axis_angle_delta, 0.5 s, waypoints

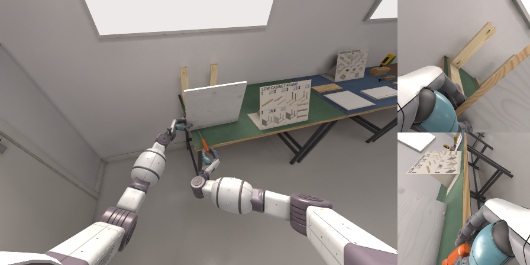R 676 -31 811, 95 31 -1, 30 -91 -30, 13, tips 21 38 153, 34 72 154, 9 69 154. L 861 95 861, 44 -87 -24, -89 -45 0, 12, tips 22 -42 152, 33 -74 154, 8 -75 154. Base. Head 2 46. Camera 127 3 1536, 70 3 -72, 4 -100 0

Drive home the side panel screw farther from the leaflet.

right position: 0.2 0.2 0.0; rotation: 0.94 0.35 -0.02 12.7; gripper: 0.0; thumb: 0.3 2.9 -1.0; index: -0.4 -1.8 -0.7; middle: -0.1 -1.0 -0.4
left position: 0.0 0.0 0.0; rotation: -0.14 0.92 0.36 0.1; gripper: 0.0; thumb: 0.3 -2.7 -1.0; index: -0.2 1.5 -0.6; middle: -0.1 1.3 -0.6
base: 0.0 0.0 0.0
